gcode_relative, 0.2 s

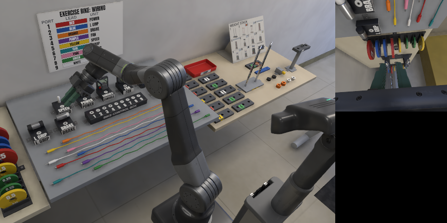R 635 253 225, 1 77 -64, -100 1 0, 20. Base. Camera -215 483 974, 54 -50 -68, -60 -79 12

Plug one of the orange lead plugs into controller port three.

G91 G1 X-0.2 Y-0.3 Z-18.6
